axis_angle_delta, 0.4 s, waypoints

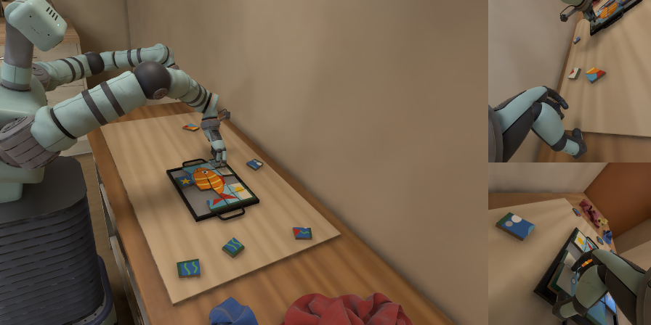R 616 -199 35, 1 1 -100, -10 -100 -1, 27, tips 13 12 91, 13 66 92, 5 38 52. L 653 238 76, -1 -1 -100, -62 78 0, 27, tips 13 -12 91, 13 -66 92, 6 -37 62. Base. Camera 193 -1001 627, 46 70 -54, 86 -49 10

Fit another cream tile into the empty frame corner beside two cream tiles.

right position: 0.0 0.0 -0.6; gripper: 1.2; thumb: 0.0 0.7 -0.1; index: 0.1 -0.8 -0.2; middle: 0.0 0.0 0.1
left position: 0.0 0.0 0.0; rotation: 0.99 0.12 0.05 0.1; gripper: 2.7; thumb: -0.1 0.0 0.0; index: 0.0 0.0 0.0; middle: 0.0 0.0 0.0
base: 0.0 0.0 0.0
